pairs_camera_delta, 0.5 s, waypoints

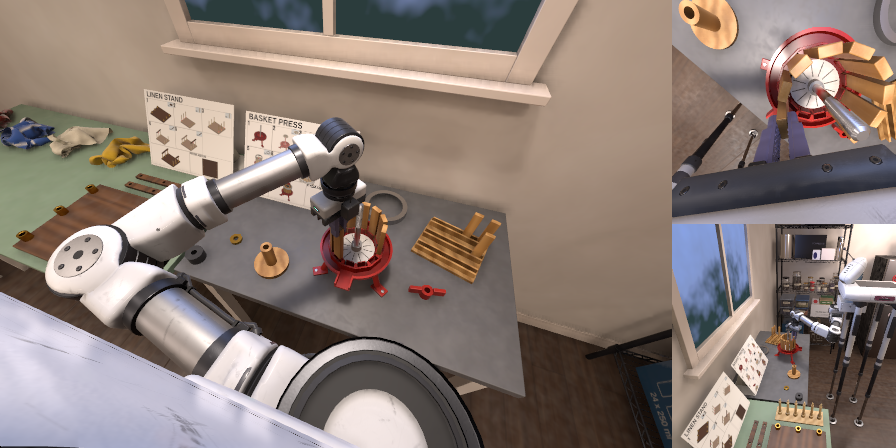R 6 12 582, 0 64 77, 76 -50 41, 11. Base. Camera 693, 0 -64 -77

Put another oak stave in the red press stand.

position x=+0 y=+9 z=+11 rotation rx=+0.1 ry=-0.8 rz=-0.5 grip=-11 | base forward=+0 left=+0 turn_left=+0.0
